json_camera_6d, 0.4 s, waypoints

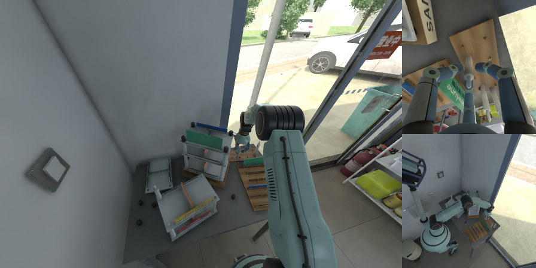R 253 107 890, 0 76 65, 73 -45 52, 28, tips 0 -22 146, 19 11 146, -19 11 146. Base. Camera 747, 0 -76 -65
{"arm": {"position": [0.253, 0.107, 0.890], "rotation": [-0.689, -0.473, 0.550, 0.725, -0.446, 0.524], "gripper": 0.028, "thumb": [0.000, -0.022, 0.146], "index": [0.019, 0.011, 0.146], "middle": [-0.019, 0.011, 0.146]}, "base": [0.000, 0.000, 0.000]}

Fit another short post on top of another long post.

{"arm": {"position": [0.253, 0.107, 0.889], "rotation": [-0.689, -0.473, 0.550, 0.725, -0.446, 0.524], "gripper": 0.014, "thumb": [0.000, -0.014, 0.146], "index": [0.013, 0.007, 0.146], "middle": [-0.012, 0.007, 0.146]}, "base": [0.000, 0.000, 0.000]}
